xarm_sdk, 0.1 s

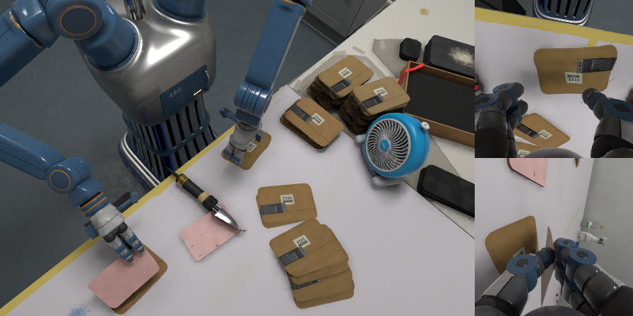R 473 -409 858, 88 -2 -47, 47 -1 88, 0, tips 0 -9 117, 15 9 120, -15 9 120. L 451 -6 843, 0 -1 -100, -21 98 -1, 76, tips 0 50 116, 15 -49 117, -15 -49 118. Camera 705 -346 1626, -27 34 -90, 69 72 6
right.set_servo_cartesian([472.8, -408.9, 858.4, 118.2, -0.1, 88.7])
right.set_gripper_position(0)
right.move_thumb(0.0, -8.9, 116.5)
right.move_index(15.2, 8.6, 119.9)
right.move_middle(-15.4, 8.9, 120.0)
left.set_servo_cartesian([450.6, -5.7, 843.2, -179.2, -0.1, -168.2])
left.set_gripper_position(561)
left.move_thumb(0.0, 49.7, 116.0)
left.move_index(15.0, -48.5, 117.5)
left.move_middle(-14.7, -48.6, 117.6)

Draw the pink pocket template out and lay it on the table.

right.set_servo_cartesian([467.2, -409.5, 825.1, 118.2, -0.1, 89.2])
right.move_thumb(0.0, 1.7, 109.7)
right.move_index(15.2, 0.7, 116.0)
right.move_middle(-15.5, 0.5, 115.7)
left.set_servo_cartesian([450.5, -5.6, 843.1, -179.2, -0.1, -168.2])
left.set_gripper_position(559)
left.move_thumb(0.0, 49.6, 116.4)
left.move_index(14.9, -48.8, 117.4)
left.move_middle(-15.2, -48.7, 117.8)
